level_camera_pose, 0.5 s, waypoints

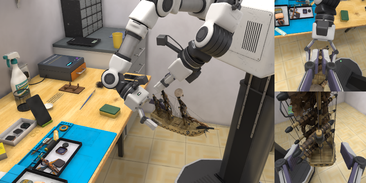R 86 470 663, 77 44 -45, -55 12 -83, 83. L 74 341 651, -50 78 38, 49 -10 86, 6. Camera 718, 0 48 87, 100 -1 0
R522618416577544455445512417083 L519585413450578538549490586006

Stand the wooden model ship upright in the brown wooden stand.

R521618416577544455445512417042 L519585413450578538549490586000
